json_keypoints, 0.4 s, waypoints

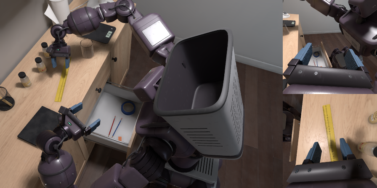R 808 -135 929, -17 55 -82, 95 30 0, 55. L 511 143 1060, -40 -90 -17, -91 41 0, 94. Camera 265 480 1835, 8 -55 -83, -95 -29 10
{"right": {"points": [828.3, -200.5, 1027.8, 772.2, -146.3, 929.2, 843.7, -123.9, 929.2]}, "left": {"points": [558.9, 250.3, 1080.5, 458.5, 165.9, 1059.7, 562.5, 119.1, 1059.9]}}

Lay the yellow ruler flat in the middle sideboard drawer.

{"right": {"points": [819.5, -178.0, 955.5, 766.4, -122.9, 856.9, 832.2, -102.4, 857.0]}, "left": {"points": [558.9, 250.4, 1080.5, 458.5, 166.0, 1059.6, 562.5, 119.2, 1059.9]}}
